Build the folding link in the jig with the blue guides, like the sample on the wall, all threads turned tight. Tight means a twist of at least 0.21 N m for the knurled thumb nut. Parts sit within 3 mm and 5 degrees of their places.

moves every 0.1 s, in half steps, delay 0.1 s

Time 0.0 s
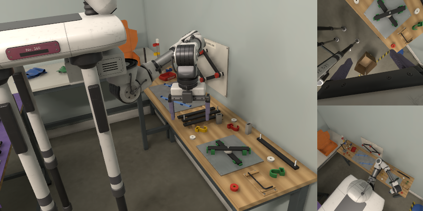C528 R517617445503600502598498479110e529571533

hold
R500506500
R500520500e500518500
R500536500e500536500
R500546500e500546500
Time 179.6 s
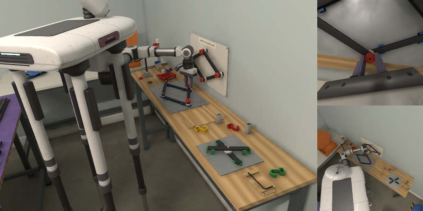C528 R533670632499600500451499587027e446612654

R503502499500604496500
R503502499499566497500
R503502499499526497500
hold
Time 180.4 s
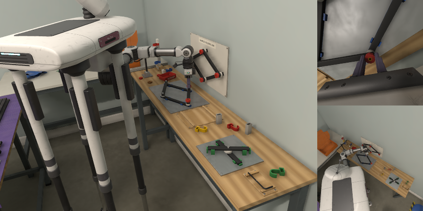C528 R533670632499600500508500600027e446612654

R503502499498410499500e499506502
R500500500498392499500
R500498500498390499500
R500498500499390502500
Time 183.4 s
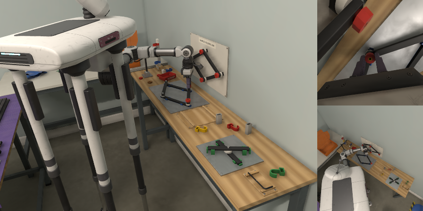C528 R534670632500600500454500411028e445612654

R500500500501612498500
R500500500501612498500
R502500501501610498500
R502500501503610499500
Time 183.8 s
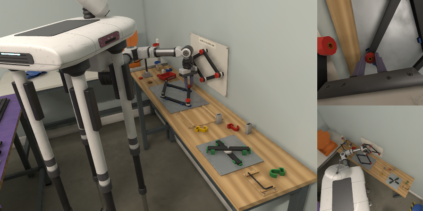C528 R533670632500600499404500474028e445612654

R502500501504612497500
R502500501502612496500
R502500501501612498500
R502500501501612498500
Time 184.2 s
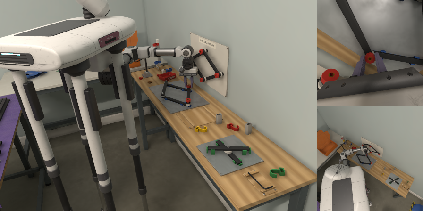C528 R533670632499600500415500552027e445612654

R502502501502612496500
R501500498502612496500
R501500498501612498500e497506501
R502502501499586497500
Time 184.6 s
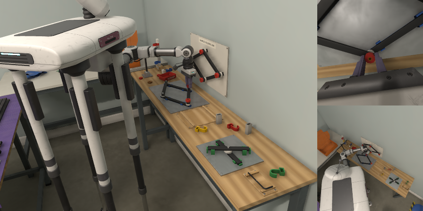C528 R533670632499600501480499598027e446612654

R502502501499542497500
R500500500499512497500
hold
hold
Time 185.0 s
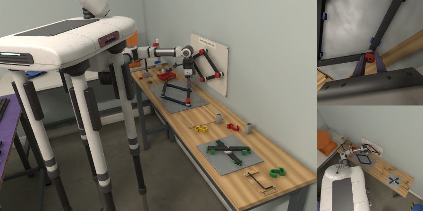C528 R533670632500600500510500600027e445612654

R501500498498496499510
R501500498498486499500
R501500498498450499500
R500500500498412499500
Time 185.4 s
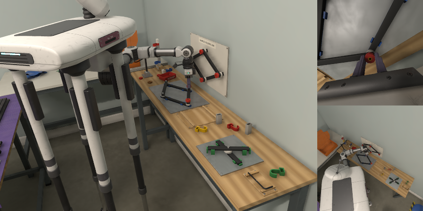C528 R533670632499600500501500600027e445612654

R500500500498394499500
R500500500497390501500e502504501
R500500500497390501500
R502500501499390502500
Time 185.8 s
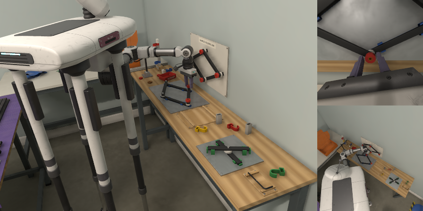C528 R534670632500600500431500572037e445612654

R500500500499390502500e499502502
R500500500499390502500
R500500500497390501500
R500500500498390499500
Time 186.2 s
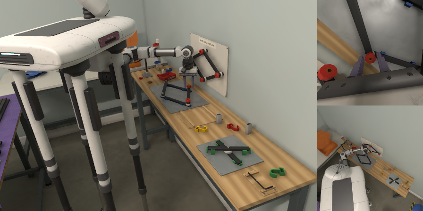C528 R534670632500600500400500500037e445612654

R500500500500390500500e497504501
R500500500499390502500
R500500500497388501500
R500500500499388502500
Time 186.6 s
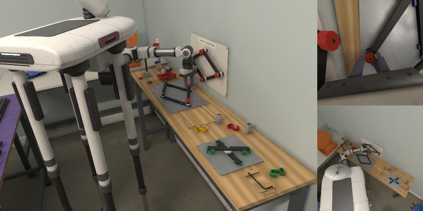C528 R534670632500600500431500427037e445612654

R500500500499390502500e502502501
R500500500499398502500
R500500500500434500500
hold
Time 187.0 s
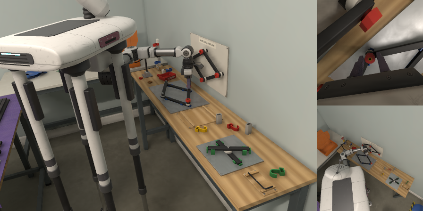C528 R534670632500600500500500400037e445612654

hold
hold
R500500500500500500463
hold
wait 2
